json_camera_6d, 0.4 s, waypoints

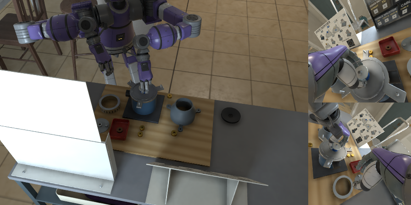R -228 -158 1312, -1 64 77, 54 65 -54, 34, tips 15 22 124, 24 71 125, 6 71 125, -10 40 66. L -53 -76 1354, 0 64 77, -21 -75 63, 38, tips 15 -20 124, 24 -74 125, 7 -74 125, -10 -43 56. Base. Camera 1148, 1 -65 -76
{"right": {"position": [-0.228, -0.158, 1.312], "rotation": [0.843, -0.404, 0.354, 0.537, 0.650, -0.538], "gripper": 0.034, "thumb": [0.015, 0.022, 0.124], "index": [0.024, 0.071, 0.125], "middle": [0.006, 0.071, 0.125], "ring": [-0.010, 0.040, 0.066]}, "left": {"position": [-0.053, -0.076, 1.354], "rotation": [-0.977, 0.167, -0.134, -0.214, -0.749, 0.627], "gripper": 0.038, "thumb": [0.015, -0.020, 0.124], "index": [0.024, -0.074, 0.125], "middle": [0.007, -0.074, 0.125], "ring": [-0.010, -0.043, 0.056]}, "base": [0.000, 0.000, 0.000]}

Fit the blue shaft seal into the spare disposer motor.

{"right": {"position": [-0.228, -0.158, 1.312], "rotation": [0.843, -0.404, 0.354, 0.537, 0.649, -0.538], "gripper": 0.033, "thumb": [0.015, 0.022, 0.124], "index": [0.023, 0.071, 0.125], "middle": [0.006, 0.071, 0.125], "ring": [-0.010, 0.040, 0.066]}, "left": {"position": [-0.053, -0.067, 1.366], "rotation": [-0.977, 0.167, -0.135, -0.215, -0.749, 0.627], "gripper": 0.024, "thumb": [0.016, -0.030, 0.122], "index": [0.023, -0.069, 0.125], "middle": [0.006, -0.070, 0.124], "ring": [-0.010, -0.043, 0.056]}, "base": [0.000, 0.000, 0.000]}
